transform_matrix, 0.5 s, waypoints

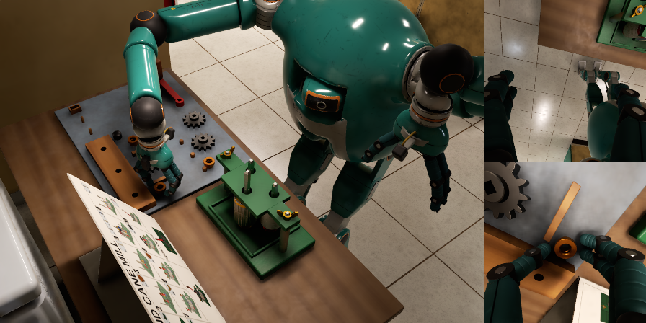R 532 -157 38, 0 0 -100, -40 91 0, 38, tips 0 -28 146, 12 27 146, -12 27 147. L 323 333 306, 0 0 -100, 0 -100 0, 126, tips 0 75 145, 12 -74 147, -12 -74 147. Base. Camera 926 521 928, -49 -48 -73, -72 70 2
right matrix: -0.914 -0.405 -0.004 0.532 -0.405 0.914 0.000 -0.157 0.004 0.002 -1.000 0.038; gripper: 0.038; thumb: 0.000 -0.028 0.146; index: 0.012 0.027 0.146; middle: -0.012 0.027 0.147
left matrix: 1.000 0.003 0.000 0.323 0.003 -1.000 0.000 0.333 0.000 0.000 -1.000 0.306; gripper: 0.126; thumb: 0.000 0.075 0.145; index: 0.012 -0.074 0.147; middle: -0.012 -0.074 0.147
base: 0.000 0.000 0.000

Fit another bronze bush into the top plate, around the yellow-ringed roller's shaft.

right gripper: 0.020; thumb: 0.000 -0.018 0.146; index: 0.012 0.019 0.146; middle: -0.012 0.017 0.147
